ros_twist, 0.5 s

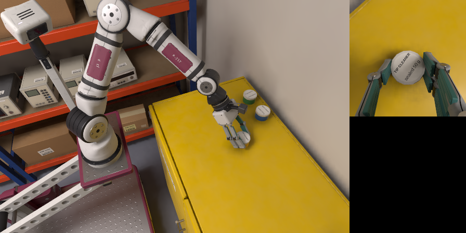R 834 -229 953, 34 -50 -79, -82 -58 1, 53. Camera 496 -637 1675, 15 63 -76, 94 -32 -8

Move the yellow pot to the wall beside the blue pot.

twist: {linear: {x: 0.008, y: -0.001, z: 0.032}, angular: {x: 0.00, y: -0.01, z: 0.00}}
gripper: {position: 0.042}
